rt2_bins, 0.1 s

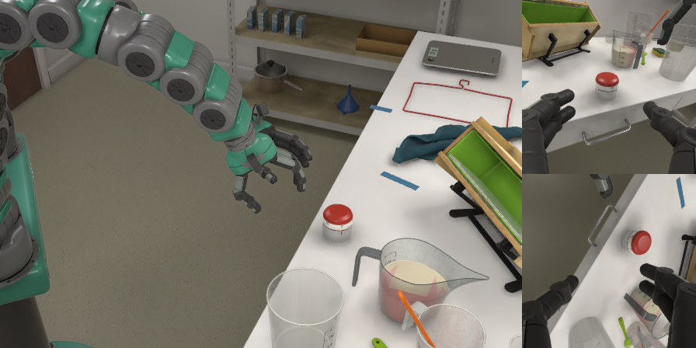R 603 -443 150, 43 -7 -90, 90 -7 43, 76, tips 0 -47 146, 12 46 147, -12 46 147. L 683 -310 101, 37 -87 -33, -91 -41 4, 85, tips 0 52 145, 12 -51 147, -12 -51 147. Camera 230 -1385 956, 27 75 -60, 94 -35 -1

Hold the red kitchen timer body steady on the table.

0 138 130 124 121 132 137 100 128 128 128 128 128 128 128 128 128 135 117 122 125 125 130 82 128 128 128 128 128 128 128 128 128
